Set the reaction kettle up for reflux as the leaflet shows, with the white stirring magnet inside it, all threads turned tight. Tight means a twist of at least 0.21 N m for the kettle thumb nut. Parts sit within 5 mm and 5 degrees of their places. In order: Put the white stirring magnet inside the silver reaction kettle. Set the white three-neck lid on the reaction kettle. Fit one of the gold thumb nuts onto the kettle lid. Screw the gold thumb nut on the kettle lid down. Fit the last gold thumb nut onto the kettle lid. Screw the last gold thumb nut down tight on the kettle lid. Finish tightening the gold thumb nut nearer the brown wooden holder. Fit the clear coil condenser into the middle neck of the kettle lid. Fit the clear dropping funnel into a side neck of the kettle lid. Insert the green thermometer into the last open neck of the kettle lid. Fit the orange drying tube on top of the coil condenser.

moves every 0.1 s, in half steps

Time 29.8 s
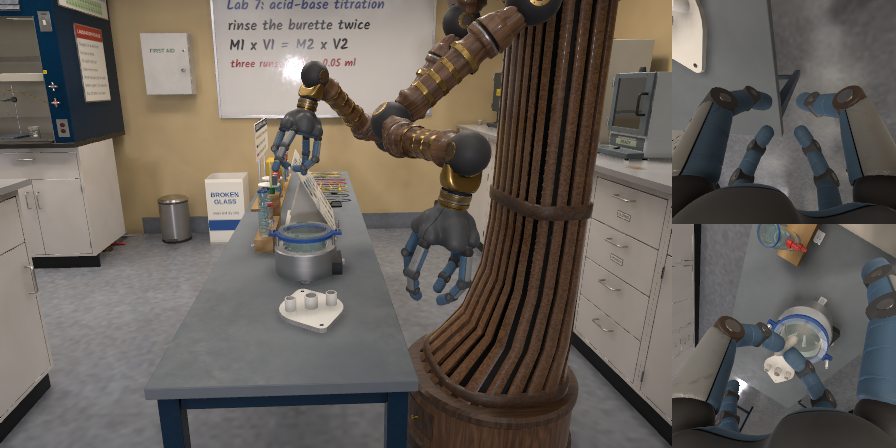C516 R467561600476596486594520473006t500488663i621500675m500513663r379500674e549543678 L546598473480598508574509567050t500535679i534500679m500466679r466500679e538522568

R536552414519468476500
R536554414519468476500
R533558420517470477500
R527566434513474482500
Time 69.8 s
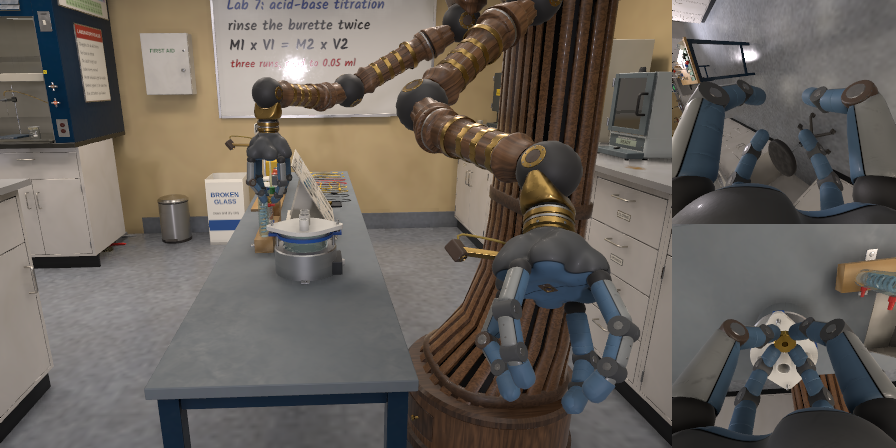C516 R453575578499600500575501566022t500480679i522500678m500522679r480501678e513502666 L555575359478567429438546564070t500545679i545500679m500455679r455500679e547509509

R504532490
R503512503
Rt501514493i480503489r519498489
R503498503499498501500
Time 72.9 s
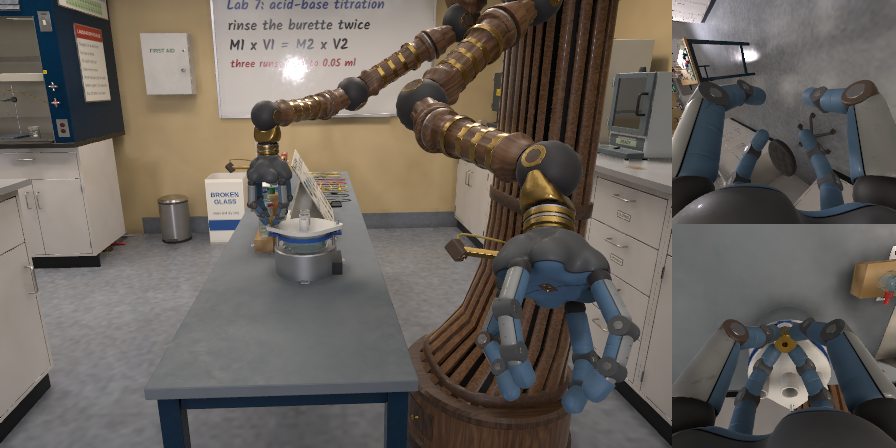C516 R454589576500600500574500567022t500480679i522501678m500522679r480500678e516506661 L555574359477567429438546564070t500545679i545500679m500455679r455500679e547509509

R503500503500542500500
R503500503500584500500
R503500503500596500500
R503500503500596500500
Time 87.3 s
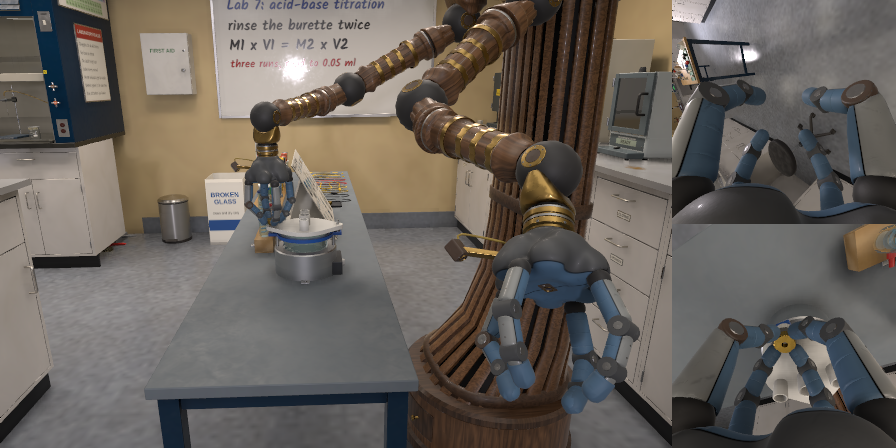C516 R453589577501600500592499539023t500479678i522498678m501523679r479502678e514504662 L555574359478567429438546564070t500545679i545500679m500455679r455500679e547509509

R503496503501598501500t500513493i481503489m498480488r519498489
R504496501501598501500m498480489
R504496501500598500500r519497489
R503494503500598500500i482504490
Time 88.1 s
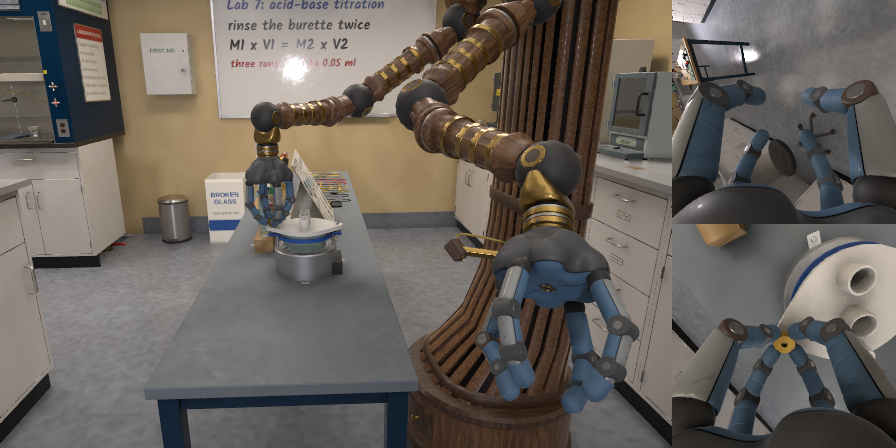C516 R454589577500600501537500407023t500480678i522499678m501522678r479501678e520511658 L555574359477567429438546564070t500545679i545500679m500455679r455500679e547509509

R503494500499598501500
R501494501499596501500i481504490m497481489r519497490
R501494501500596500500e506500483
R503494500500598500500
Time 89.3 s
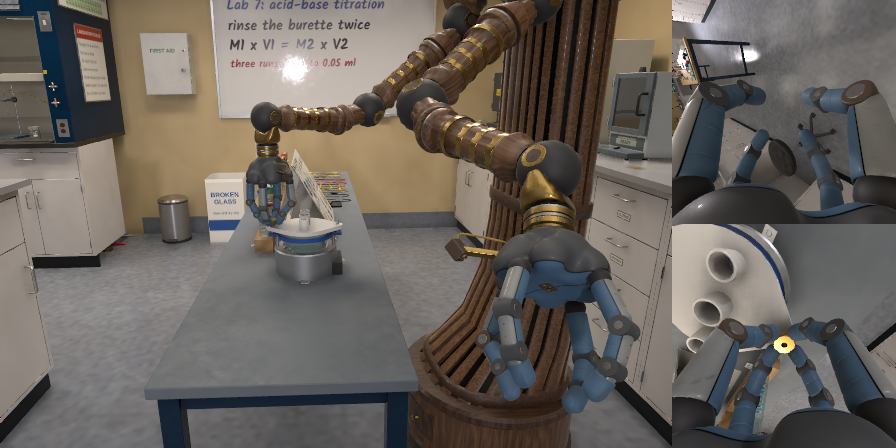C516 R454589577501600500404501529023t500480678i521500678m500522678r479500678e528518650 L555574359478567429438546564070t500545679i545500679m500455679r455500679e547509509

R500494503500598503500
R501494501500600500500
R500496503500602500500e503494483
R501496501501602501500
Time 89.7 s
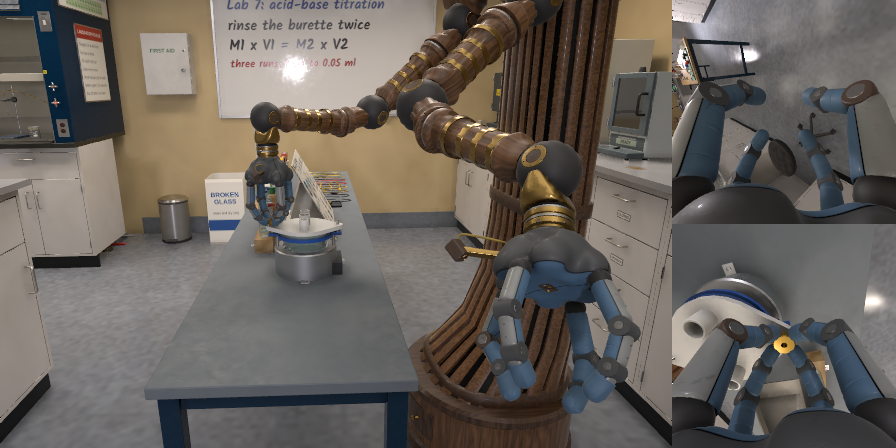C516 R454590577501600500451500587023t500480678i521501677m499522678r478500679e531520647 L556574359477567429438546564070t500545679i545500679m500455679r455500679e547509509

R501494504500602503500i483503491
R503494503499602501500
R503496503500602500500t500507496i490501495m499489494r512499494
R503496503501602501500t500501500i499500500m500499500r501500500
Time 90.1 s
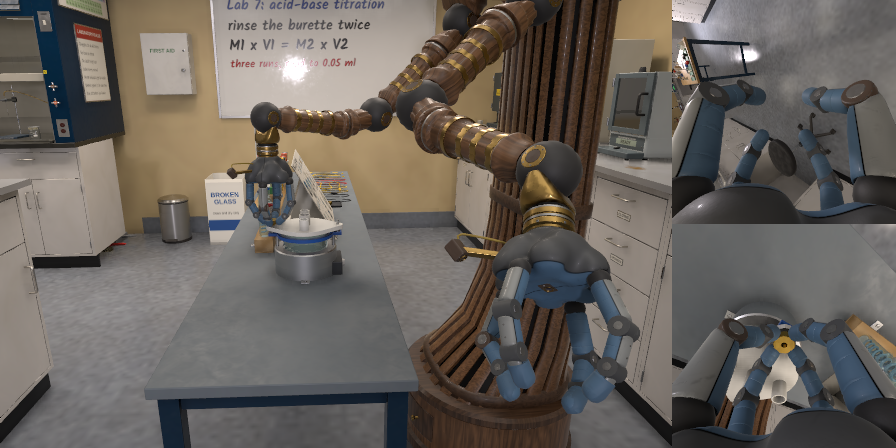C516 R454590577501600500527500596023t500479678i521501678m499522678r478500679e534522644 L555574359478567429438546564070t500545679i545500679m500455679r455500679e547509509

R503496503501570501500t500499500i501500500m500501500r499500500
R503496503500490500500t500499500i501500500m500501500r499500500
R503498503500424500500t500498499i501501499m500502499r498500499e482484510
R503498503500400500500t500498499i502500499m500502499r498500499
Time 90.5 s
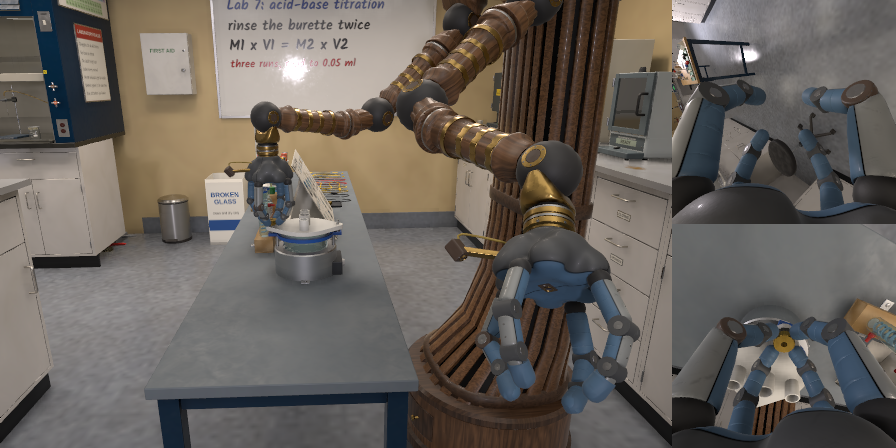C516 R454589577500600500529500596028t500477679i524501678m499524679r476500679e534521644 L555574359477567429438546564070t500545679i545500679m500455679r455500679e547509509

R503498503500396500500t500496499i504500499m500504499r496500499
R503498503500396500500t500497500i503500500m500503500
R501496504499398501500i502500501
R501496501499398499500t500499501i501499501m501501501r499500501
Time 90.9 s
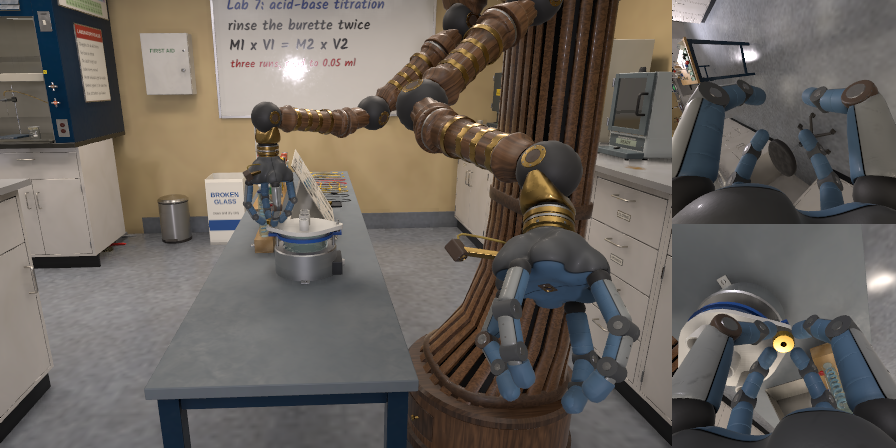C516 R454589577500600500452499588035t500473678i527501678m499528678r472500678e532521648 L555574359478567429438546564070t500545679i545500679m500455679r455500679e547509509

R503498503499398499500t500499501i501499501
R503498503500400500500e479482510
R503498503500402500500
R500496503499404499500
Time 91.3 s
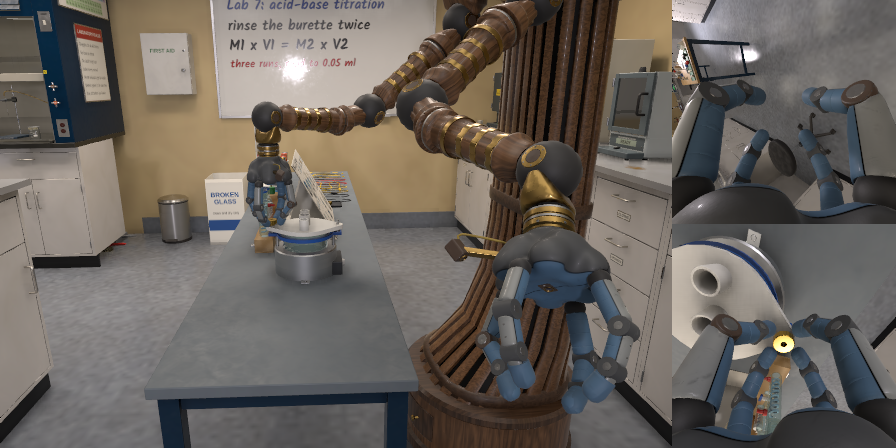C516 R454589577500600501405499530037t500472679i528500679m500528679r472500679e528519651 L555574359478567429438546564070t500545679i545500679m500455679r455500679e547509509

R501498504499404499500
R503498503500402500500
R503498503500402500500
R503496503500404500500
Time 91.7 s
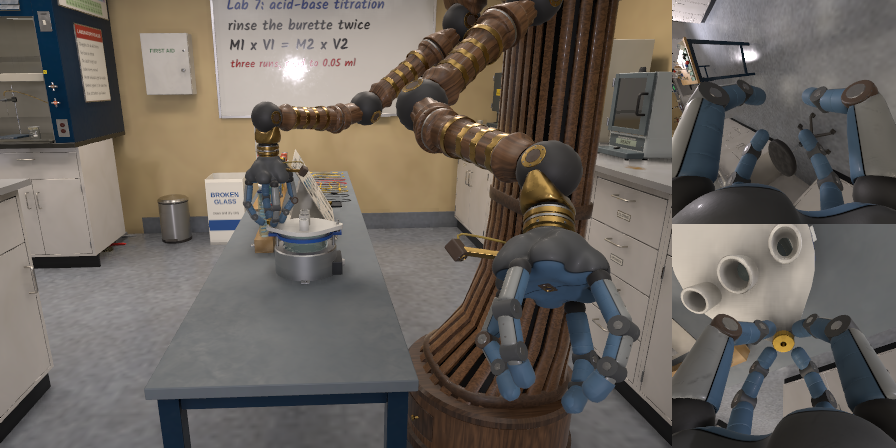C516 R454589577500600500406500466037t500472679i528500679m500528679r472500679e526517653 L555574359477567429438546564070t500545679i545500679m500455679r455500679e547509509

R503498503500404500500
R501498501499402499500e480476503
R500498503499402499500
R503496503500404500500
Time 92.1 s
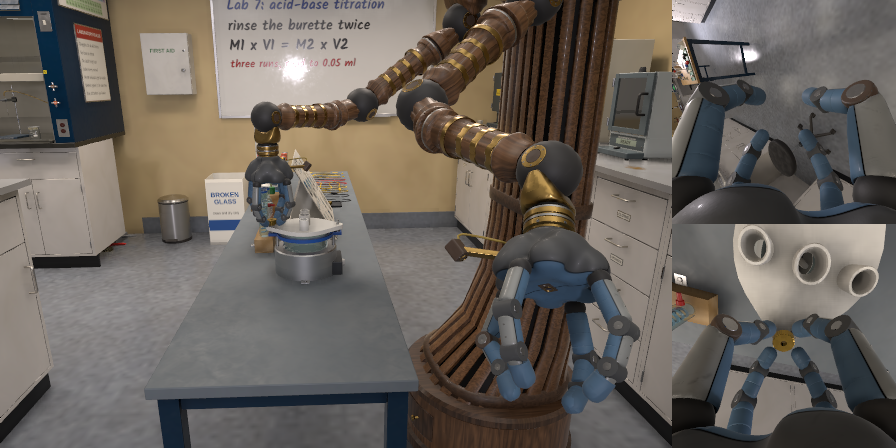C516 R453589577500600500463500407037t500472679i528500679m500528679r472500679e523514656 L555574359477567429438546564070t500545679i545500679m500455679r455500679e547509509

R503496503500404500500
R503496503500402500500
R503498503500402500500
R503498503500404500500
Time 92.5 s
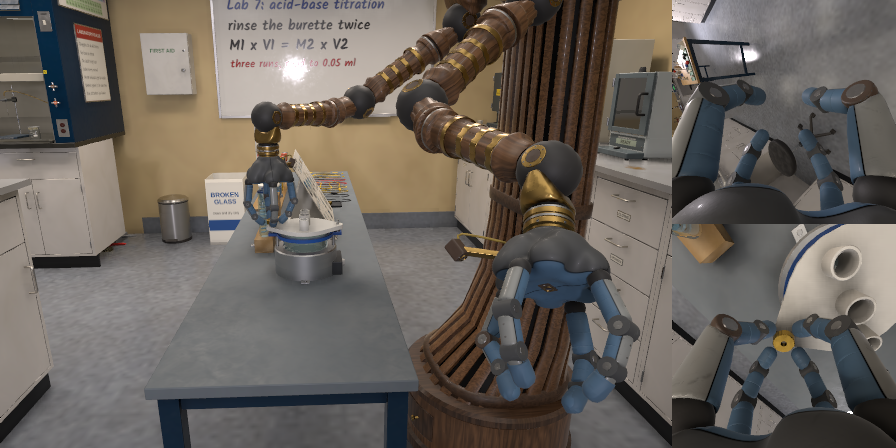C516 R454589577500600500536500407037t500472679i528500679m500528679r472500679e521512658 L555574359477567429438546564070t500545679i545500679m500455679r455500679e547509509

R501496504500404500500e483474500
R501498501499402499500
R503498503499402499500
R503498503500404500500
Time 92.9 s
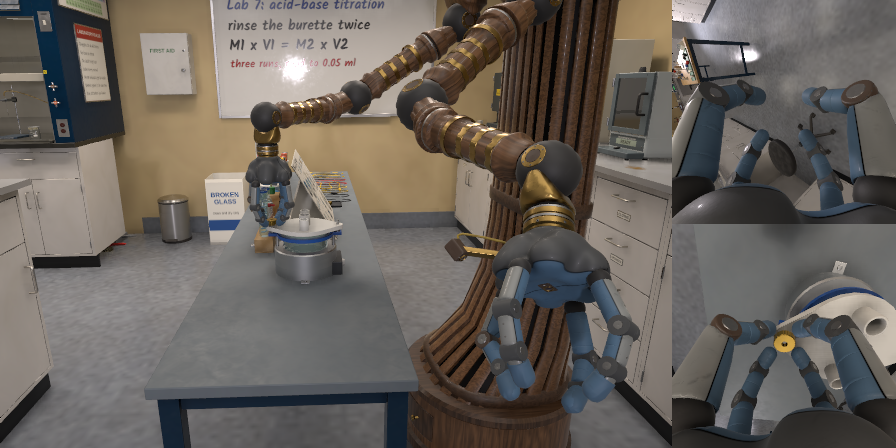C516 R454589577500600500585500447037t500472679i528500679m500528679r472500679e518508659 L555574359478567429438546564070t500545679i545500679m500455679r455500679e547509509

R503496503500404500500
R503496503500402500500
R501496501497402500500t500503500i498500500m500498500r503500500e479466501
R503498500497400500500t500506500i495500500m500495500r505500500e465440504
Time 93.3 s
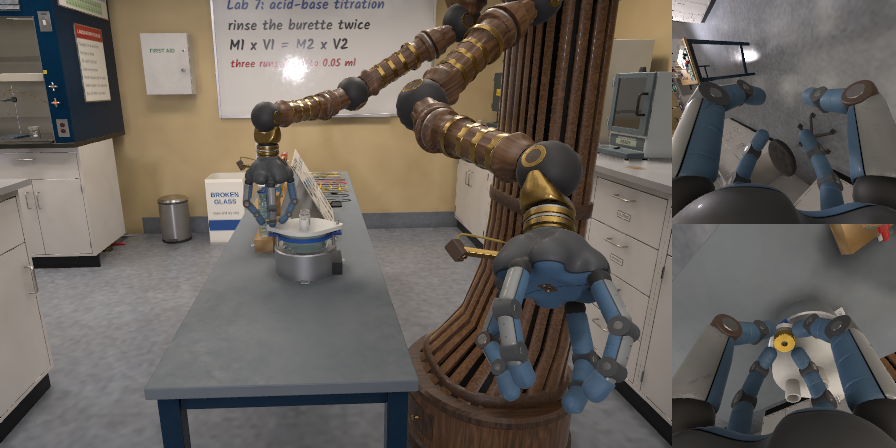C516 R454589576500600500596500528036t500473679i528500679m500528679r473500679e515504661 L555574359477567429438546564070t500545679i545500679m500455679r455500679e547509509

R501496504500400500500m500495500r505500500e460426500
R500496506500434500500t500506500i495500500m500495500r506500500e476448493
Rt500501500i501500500m500495500r506500500
R503496503499498499500t500503498i497500498m500496498r504500498
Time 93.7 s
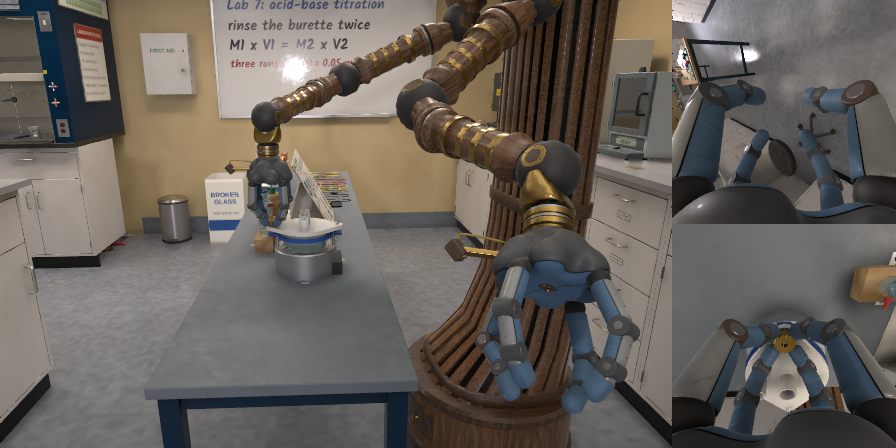C516 R453589576500600500571500570026t500478680i524500679m500524680r477500680e509494662 L555574359477567429438546564070t500545679i545500679m500455679r455500679e547509509

Rt500508495i489500494m500489493r511500493
R501498504500506500500t500511494i485500493m500485491r515500491
R501496501500540500500i487500494r514501492e517528486
R501494501500582500500e537560480
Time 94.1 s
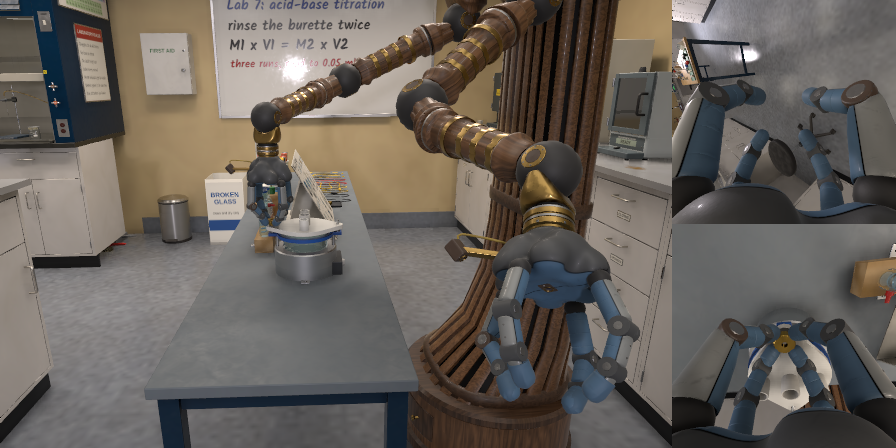C516 R453590576500600500580500560023t500480678i522500678m500523678r479500679e510497662 L555574359478567429438546564070t500545679i545500679m500455679r455500679e547509509

R503496503500600500500i487500493m500485492r515500492e540562475
R503496503501602501500t500511494i484500491m500482490r517500490
R503496503501600501500t500513493i482500490m500480489r519500489
R504496501499598501500r520500489
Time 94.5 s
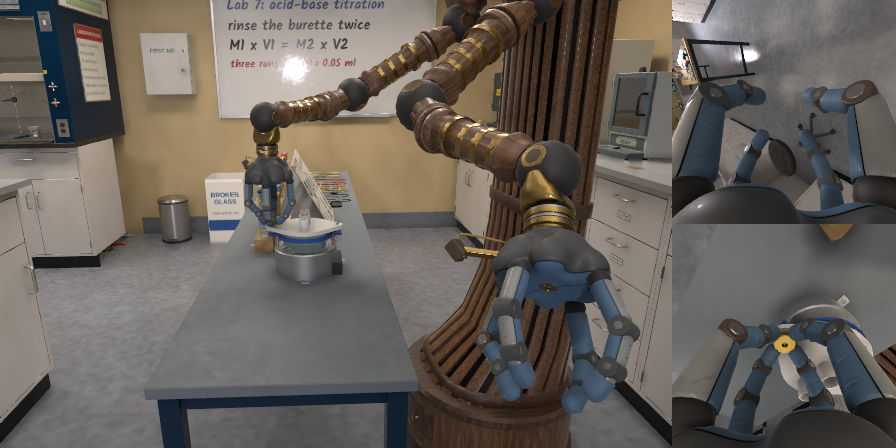C516 R453590577501600500600499498023t500480678i521500678m500522678r479500678e516507660 L555574359477567429438546564070t500545679i545500679m500455679r455500679e547509509

R504494501499596501500
R504496501500596500500r519501489
R504496501500598500500
R504496501500598500500
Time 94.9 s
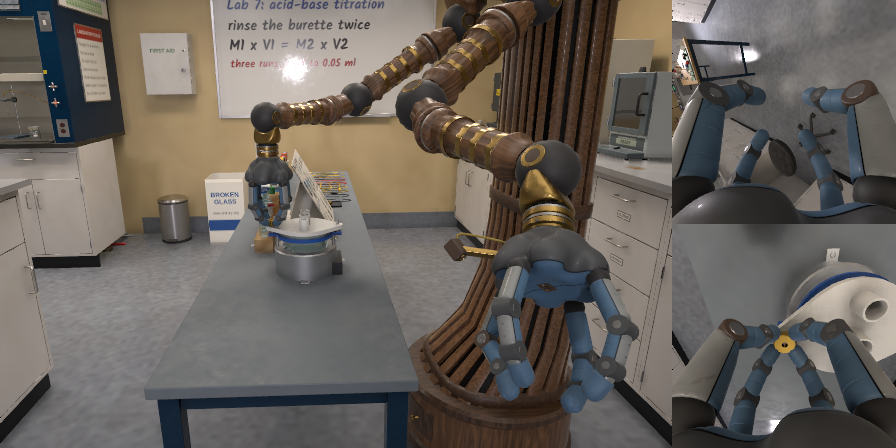C516 R453590577500600500565500424022t500480678i521500678m500522678r479500678e519511659 L555574359477567429438546564070t500545679i545500679m500455679r455500679e547509509

R503496500500596500500
R503496500500596500500
R503496500500598500500e506498480
R503496500500598500500
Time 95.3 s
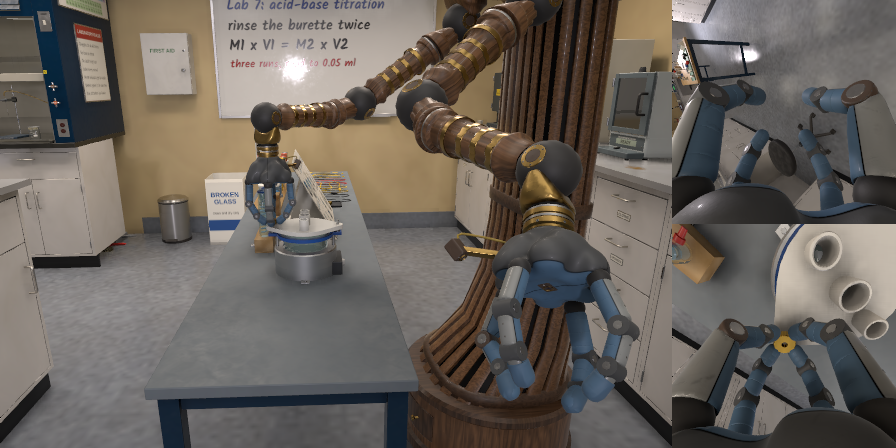C516 R454590577500600500496500400022t500480678i521500678m500522678r479500678e522513657 L555574359477567429438546564070t500545679i545500679m500455679r455500679e547509509

R503496500501598501500
R503494500500598500500
R503494500499596501500
R503496500500596503500
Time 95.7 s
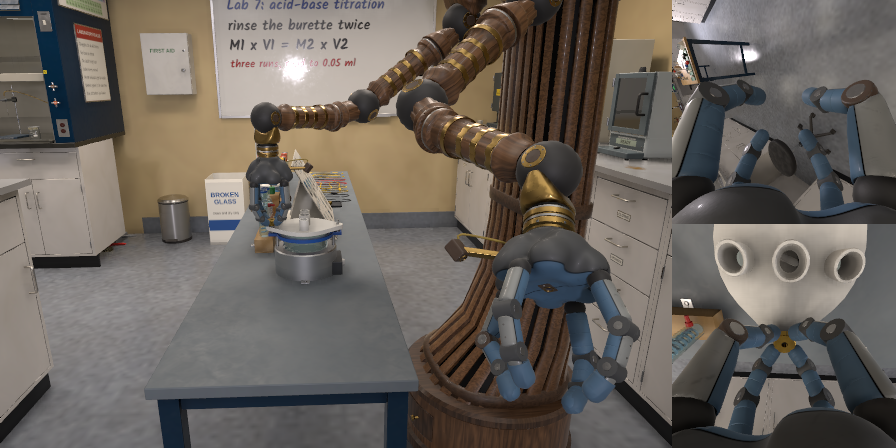C516 R454590577501600500430500429022t500480678i521500678m500522678r479500678e525516655 L555574359478567429438546564070t500545679i545500679m500455679r455500679e547509509

R500496500500598500500
R500496500500598500500
R500496500500596503500e506498483
R501494501500596503500
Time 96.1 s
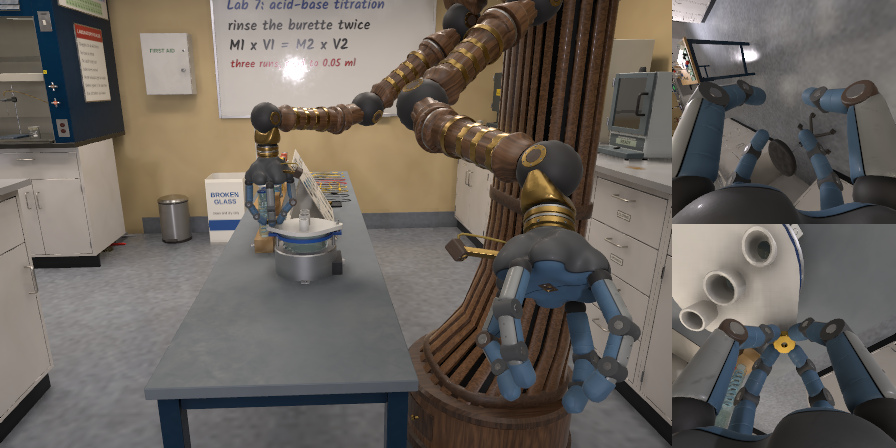C516 R454590577500600500400500496022t500480678i521500678m500522678r479499678e527518652 L556574359477567429438546564070t500545679i545500679m500455679r455500679e547509509

R501494501499598501500
R500496500500598500500
R500496500500598500500i483499491m499481490
R501494501501600501500
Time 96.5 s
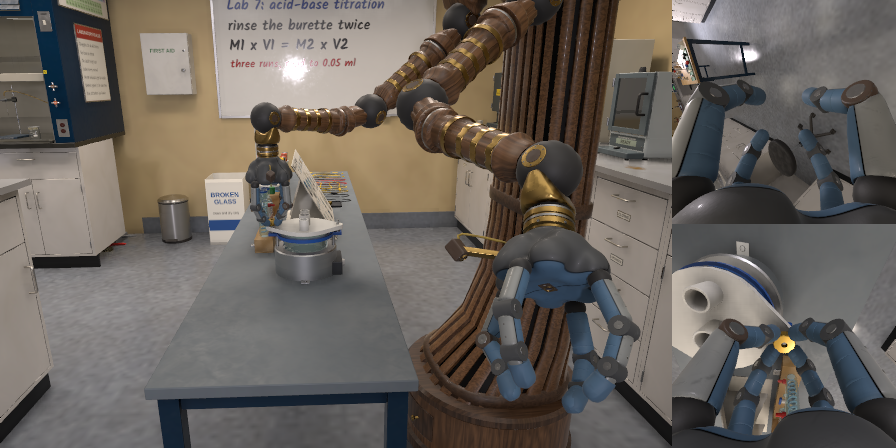C516 R454590577501600500424501565022t500480678i521500677m499522678r479499678e530519649 L556574359478567429438546564070t500545679i545500679m500455679r455500679e547509509

R500494503501602501500
R501496501500602503500e504498484
R501496501500602503500
R500496503500602500500t500512493i484499492m500482490r519502489
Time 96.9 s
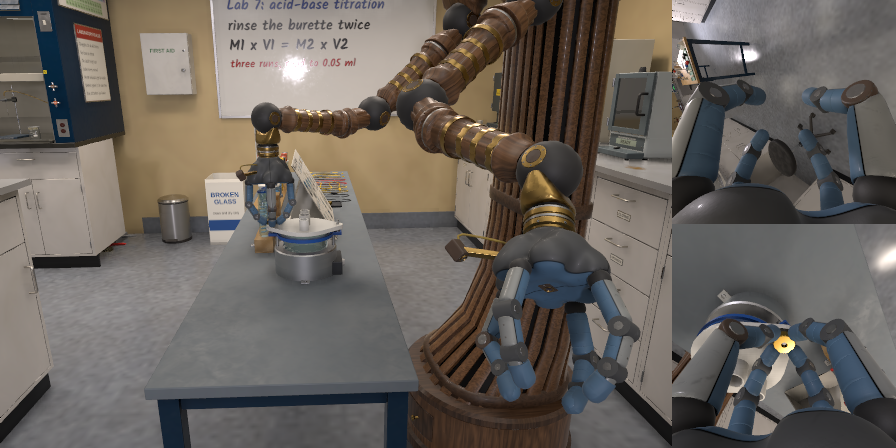C516 R454590577500600500492500600022t500480678i521500677m499522678r479499678e533521646 L556574359478567429438546564070t500545679i545500679m500455679r455500679e547509509

R501496504500602500500t500506497i492499496m500491495r510501495
R503496503501602501500t500500499i501500500m501500500r501500500
R503496503501562501500t500499500m500501500r499500500
R503496503500488500500t500499500i501500500m500501500r499500500
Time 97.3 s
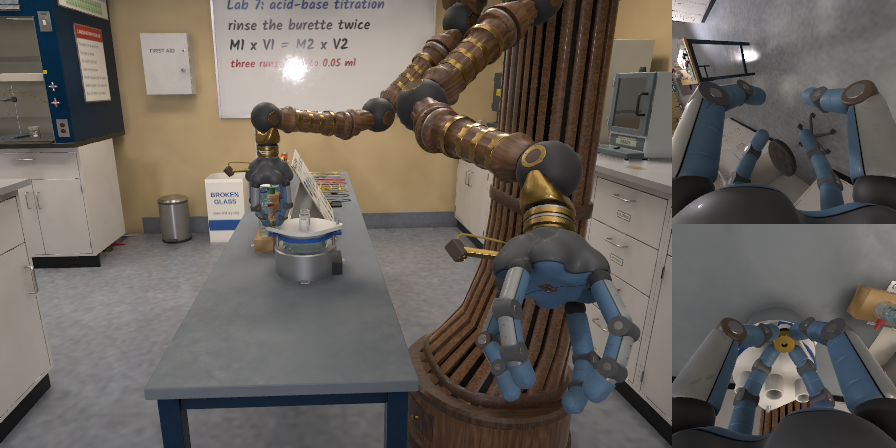C516 R454590577500600500555500584026t500478679i523500678m500524679r477500679e535522643 L555574359478567429438546564070t500545679i545500679m500455679r455500679e547509509

R503496503500438500500t500498499i501500499m499502499r498500499
R503498503500422500500t500497499i503500499m500503499r497500499
R503498503500420500500t500499500i497500501m501496500r500501500e482488510
R501498501500420500500t500498501i498500502m501497501r499501501
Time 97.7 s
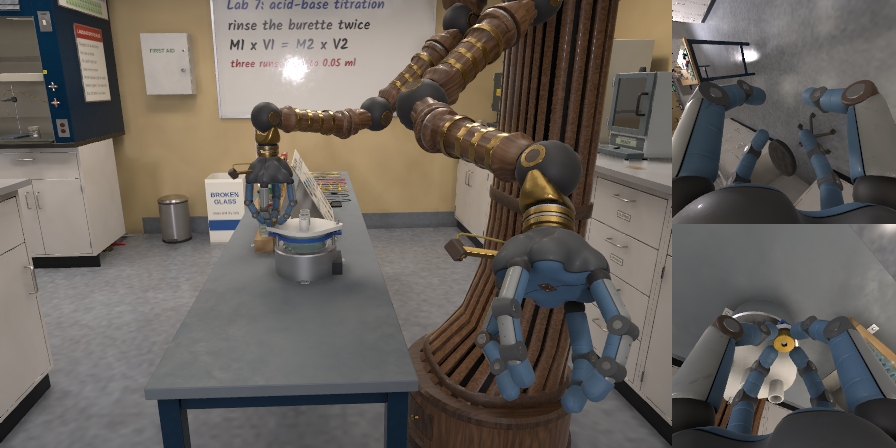C516 R454590577500600501505499600030t500475678i524500678m499525678r475500678e533521645 L555574359477567429438546564070t500545679i545500679m500455679r455500679e547509509

R501498501500440500500i497500501r499500501
R503498503499472499500t500502499i497500498m500497498r503500498
Rt500508496i490500494m500490494r511500494
Rt500512494i483500490m500483490r518500490
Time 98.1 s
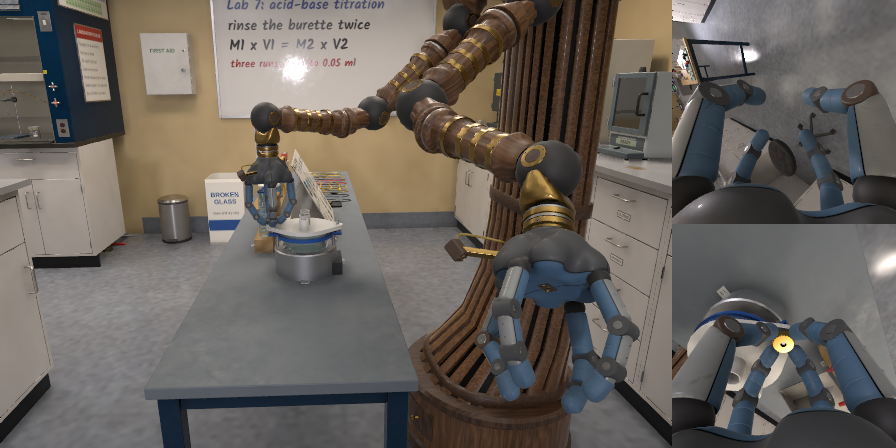C516 R454590577500600500477500597025t500477677i521500678m500522678r477500678e532521646 L555574359477567429438546564070t500545679i545500679m500455679r455500679e547509509

Rt500512494i481500489m500482489r519500490
Rt500506497i488500494m500488494r511500495
hold
R503492500
hold
Rt500507497i487500493m500487493r513500494
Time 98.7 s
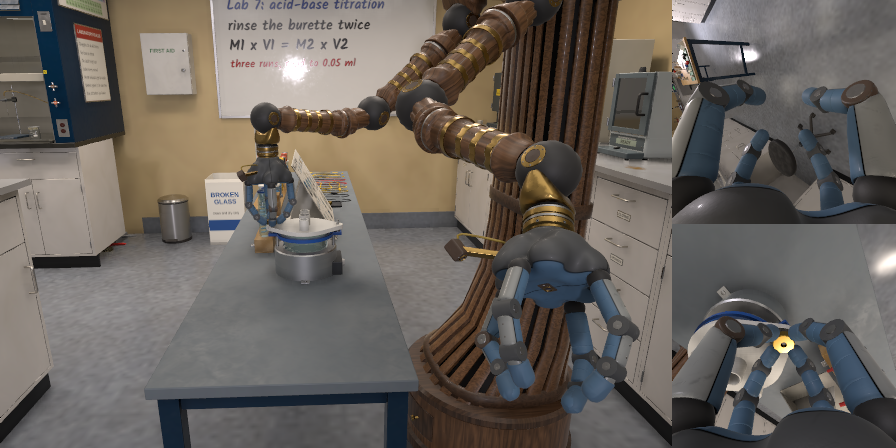C516 R454590577501600500477500597023t500478677i521500678m500521678r478500677e532521646 L555574359477567429438546564070t500545679i545500679m500455679r455500679e547509509

R503492500499500501500t500508496i485500492m500485492r515500493
Rt500509495i483500490m500483490r516500491
R503494500499506501500t500510495i482500490m500482490r517499491
R503492500500534500500
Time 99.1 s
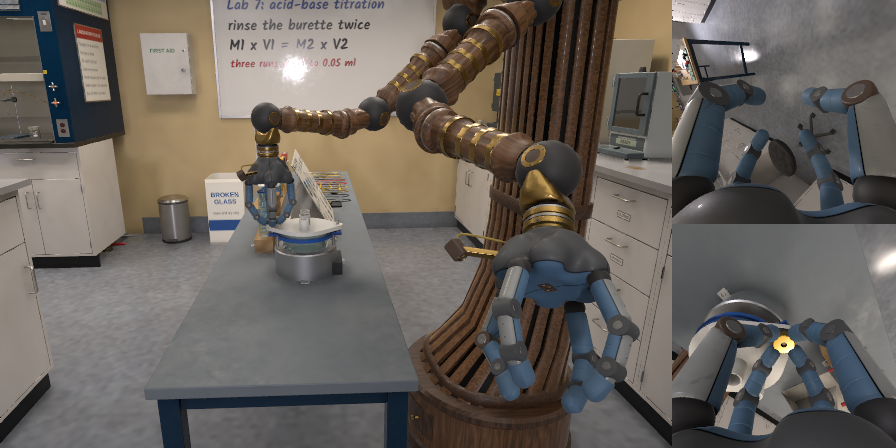C516 R454590577500600500482500598023t500479677i521500678m500521677r479500677e532521647 L555574359477567429438546564070t500545679i545500679m500455679r455500679e547509509

R504490501500562500500
R504490501499576501500
R503492500499580501500t500507496i486500492m500486493r513500493
R503492500500580500500t500503499i495500498m500495498r504500498
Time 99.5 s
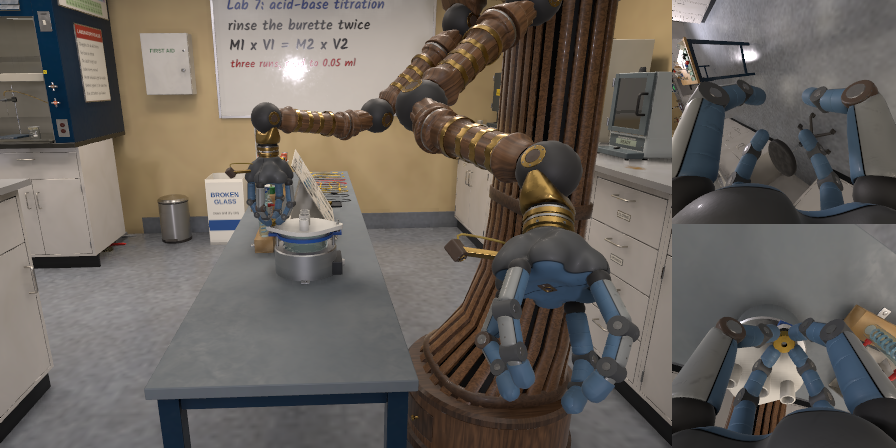C516 R454590577500600500531500595023t500479677i521500678m501521678r479501677e535522644 L555574359478567429438546564070t500545679i545500679m500455679r455500679e547509509

R503492500500574500500t500499500i501500500m500501500r499500500
R503492500501546501500t500499500r499500500
Rt500498499i501500499m499501499r498499500
R503496503500504500500t500498500i501500499m499502499r497499500
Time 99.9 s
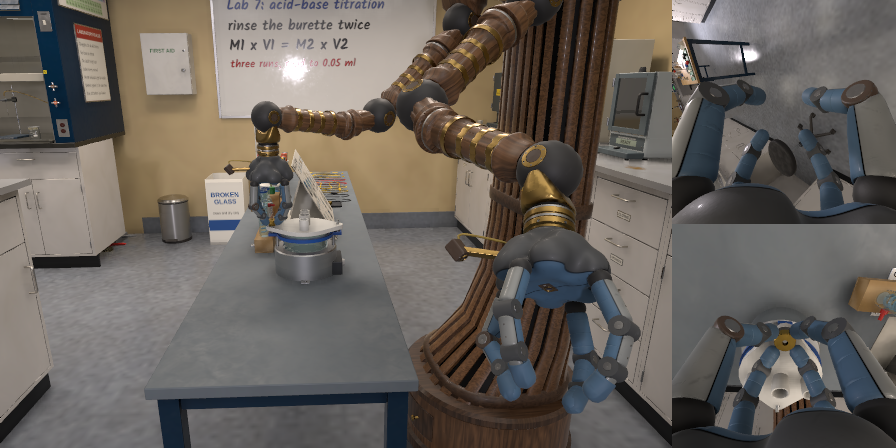C516 R454589576500600500562500579028t500477677i524500678m501524678r477500678e536522642 L556574359478567429438546564070t500545679i545500679m500455679r455500679e547509509

R503498503t500498500i502500499m499502499
Ri501501499r498500500
hold
Rt500498500i502500500m500501500r498500500
Rt500498501i502500501m500502501r498500501
R501500504t500497501i502499501r498500501
Ri502500501m500502501r498500501
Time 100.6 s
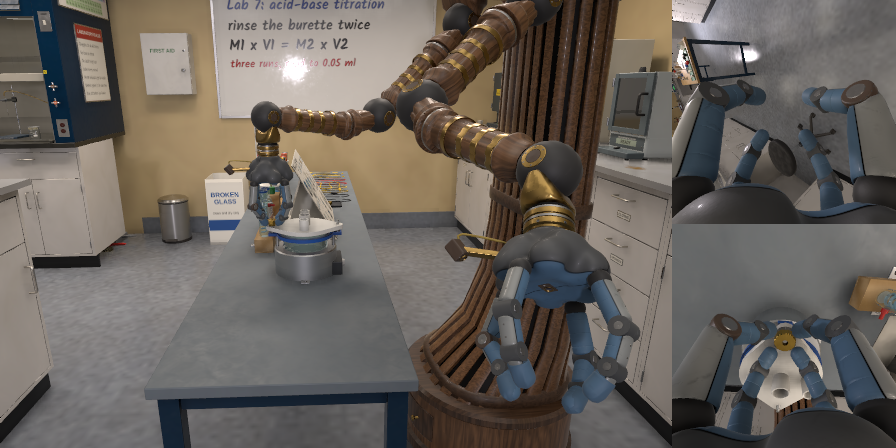C516 R454589576500600500562500578034t500473678i527500678m500527678r473500678e536522642 L555574359478567429438546564070t500545679i545500679m500455679r455500679e547509509

hold
hold
R503496503t500497500i503500500m500503500r497500500
R503490503t500496500i504500500m500504500r496500500e490490501
R503470503i504500500m500504500r496500500e487488501
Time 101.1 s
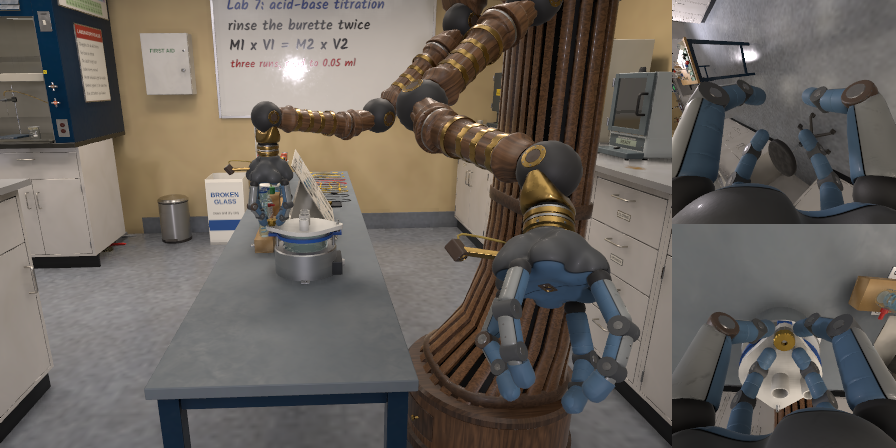C516 R454589577500600500562500578041t500469678i530500678m500530678r470500679e535522643 L555574359477567429438546564070t500545679i545500679m500455679r455500679e547509509

R501448507500498500500e490488499
R498432521501492504500e493496507
R497426542504486507500e494504523
R495436572506478511500
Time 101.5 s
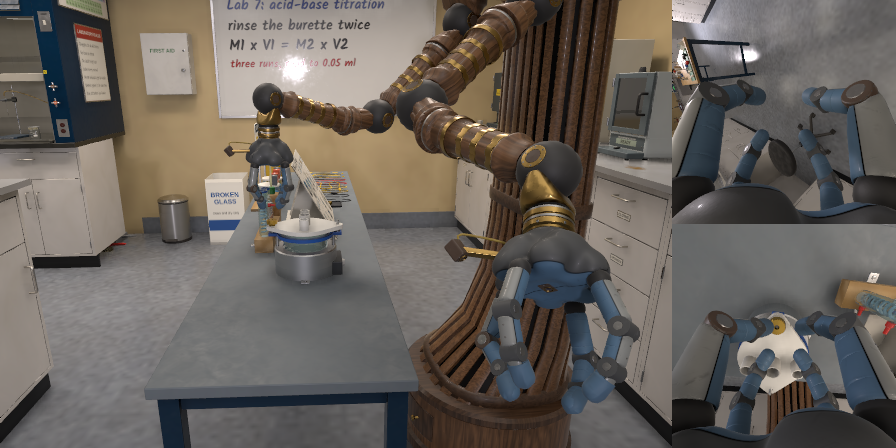C516 R453575581497600501558501582045t500468678i533500679m500532678r468500679e535524646 L555574359477567429438546564070t500545679i545500679m500455679r455500679e547509509

R492452595507470516500
R491460605510464516500
R491460605511464517500
R489462603511466517500
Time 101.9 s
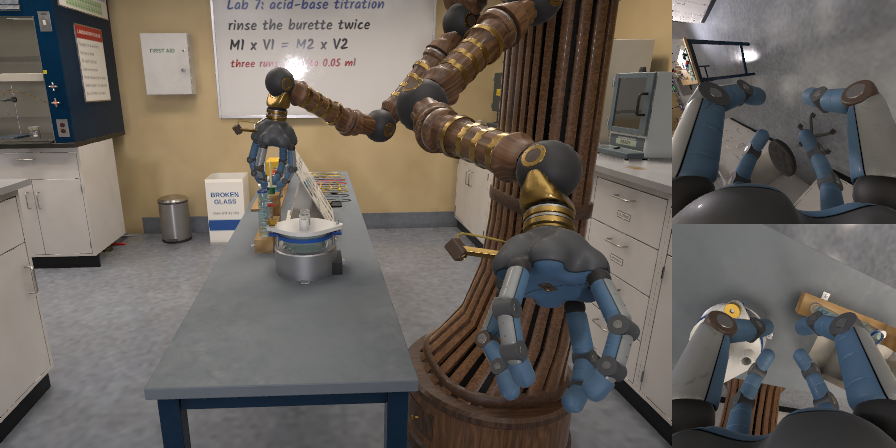C516 R450565602483598504535502594045t500468678i533500679m500532678r467500679e539533660 L555574359477567429438546564070t500545679i545500679m500455679r455500679e547509509

R489464603510466516500e512526567
R491462605510464516500e514524568
R492462606511464517500e521524564
R492462606511466517500e522522560
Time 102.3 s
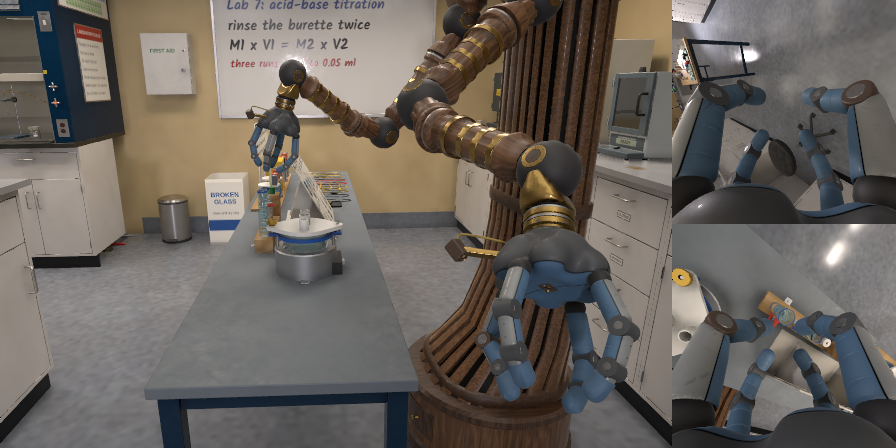C516 R448557624469595504509498600045t500468678i533500679m500532678r467500679e544540676 L555574359477567429438546564070t500545679i545500679m500455679r455500679e547509509

R492464606513468516500
R495468606513466513500
R498470606513466513500
R502472607515468513500
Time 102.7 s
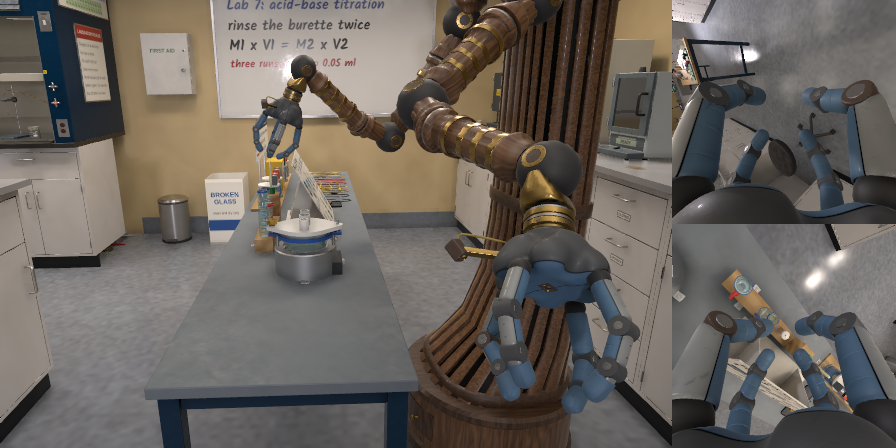C516 R446549647457590503483489598045t500468678i533500679m500532678r467500679e551545688 L555574359477567429438546564070t500545679i545500679m500455679r455500679e547509509

R505476608520468511500
R508478608521468510500e527512547
R512482609523468509500
R515486609524470507500
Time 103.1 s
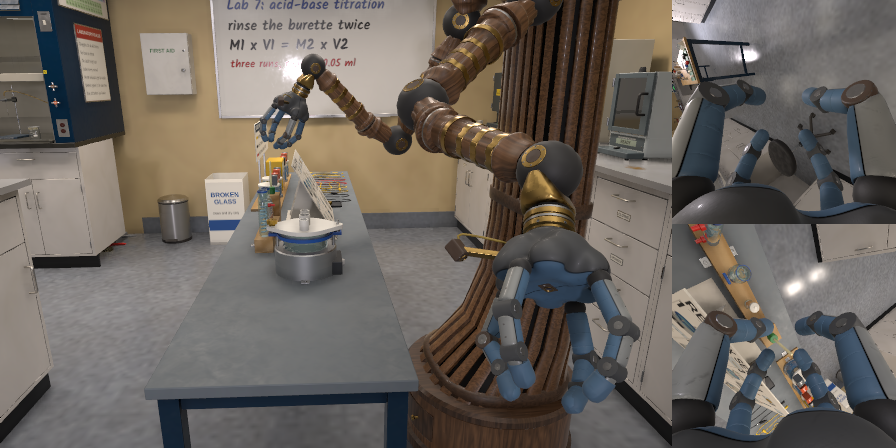C516 R447544671449586504461472588045t500468678i533500679m500532678r467500679e559549697 L555574359477567429438546564070t500545679i545500679m500455679r455500679e547509508

R516488608525470506500
R519492608528472503500
R523494609531474503500
R526498606532474504500
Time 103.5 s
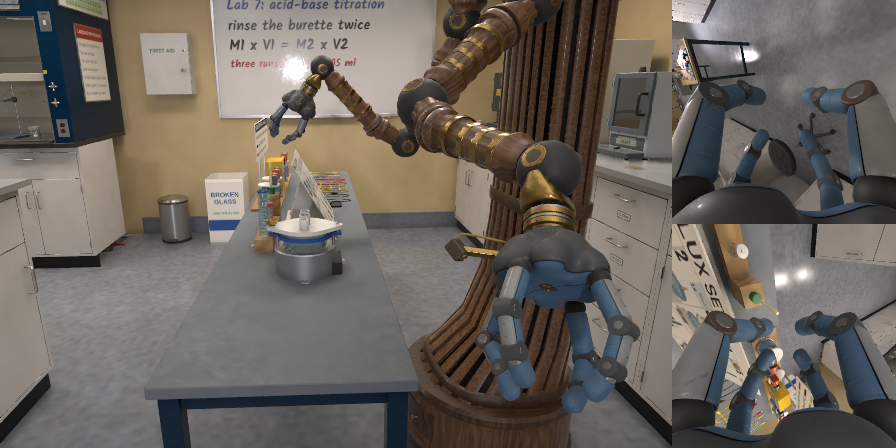C516 R451542695444583510445454569045t500468678i533500679m500532678r467500679e568552703 L555574359477567429438546564070t500545679i545500679m500455679r455500679e547509508

R530502605534474503500
R533506605535476502500e548514509
R533506605535478502500
R533508605535476502500
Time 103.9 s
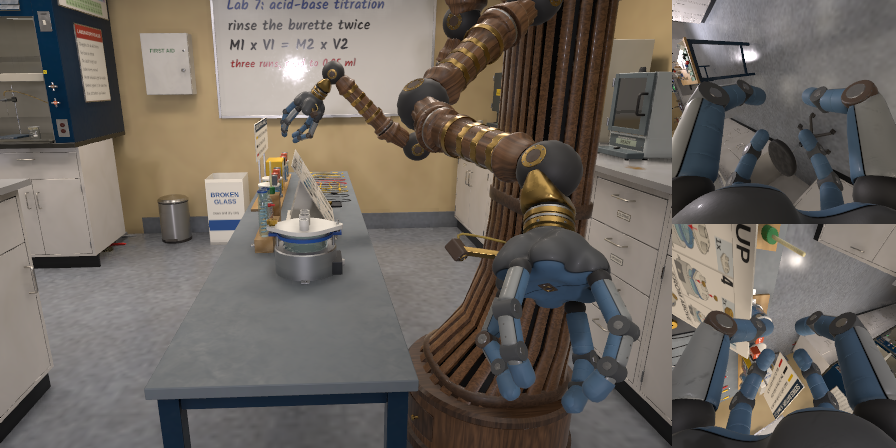C516 R457543718440577520435438543045t500468678i533500679m500532678r467500679e580556704 L555574359477567429438546564070t500545679i545500679m500455679r455500679e547509508

R533512605535476499500
R535518603531474495500
R537526601528472489500
R538538595524470482500
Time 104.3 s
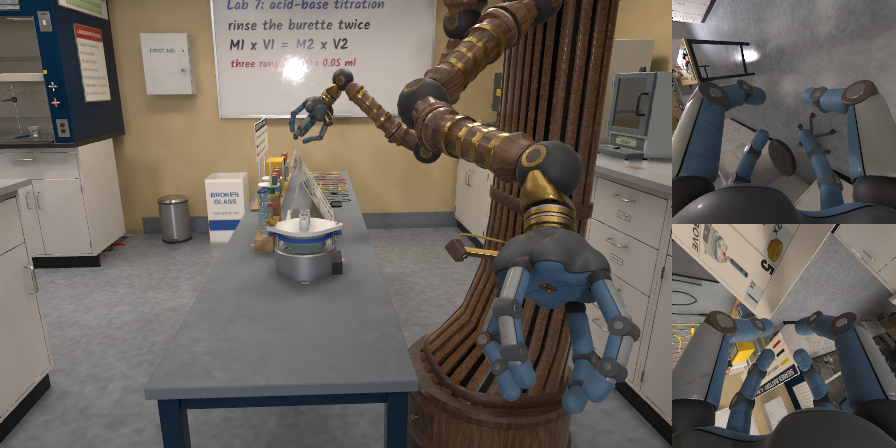C516 R463546738438574525427434517045t500468678i533500679m500532678r467500679e588558702 L556574359477567429438546564070t500545679i545500679m500455679r455500679e547509508

R538550589519468473500
R536566577510468462500
R536576565505470453500e473480563
R536582557500470449500
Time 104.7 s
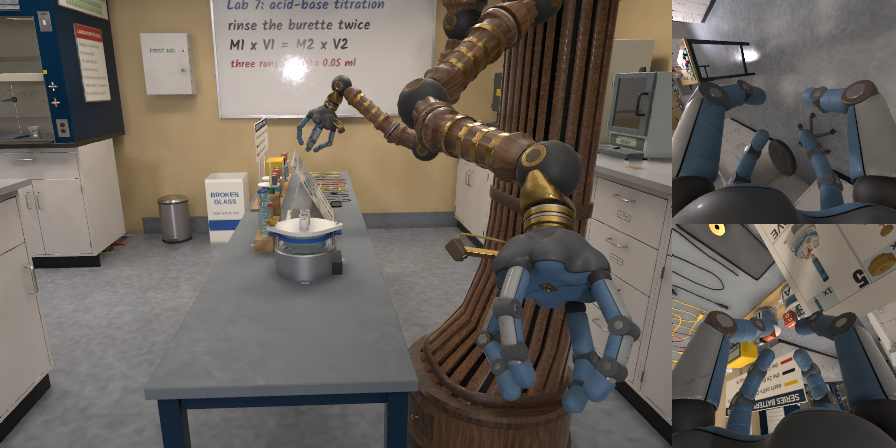C516 R473562757454587519411456487045t500468678i533500679m500532678r467500679e587556711 L556574359477567429438546564070t500545679i545500679m500455679r455500679e547509508

R538586550498468446500
R539590537495468452500
R545590529492468460500
R551592520490466467500
